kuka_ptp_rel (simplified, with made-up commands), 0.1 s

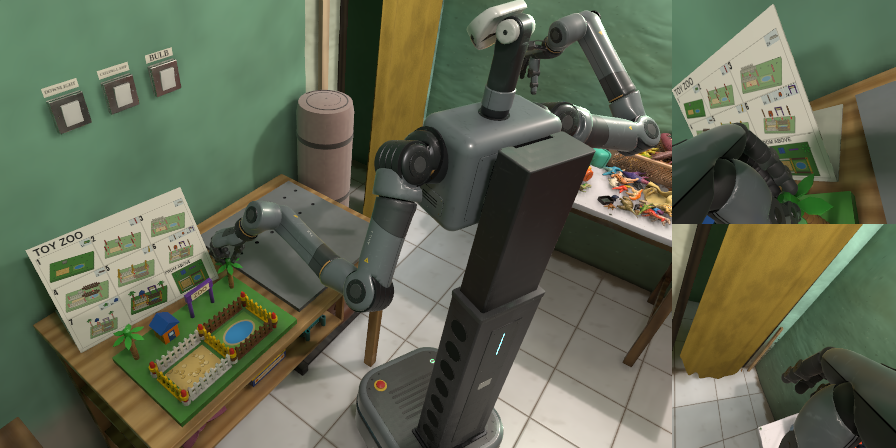R joints -28 68 66 122 -105 98 -156, 358 -453 485, 0 -1 -100, 92 -39 0, 96, tips 17 -13 122, 29 106 123, 6 107 125, -18 107 121. L joints -26 26 15 114 2 -65 49, 366 555 136, 4 4 -100, -60 -80 -6, 7, tips 17 -35 123, 24 -58 124, 6 -60 124, -14 -43 56. Torso joints 754. Base. Camera -659 782 1107, 67 -38 -64, -47 -88 3

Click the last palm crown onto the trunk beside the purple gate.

R: PTP_REL {A1 -0.03, A2 -0.11, A3 0.07, A4 -0.02, A5 0.00, A6 0.00, A7 -0.12}
L: PTP_REL {A1 -0.10, A2 0.11, A3 0.21, A4 0.63, A5 0.22, A6 -0.55, A7 -0.10}
L: GRIP(0.0)
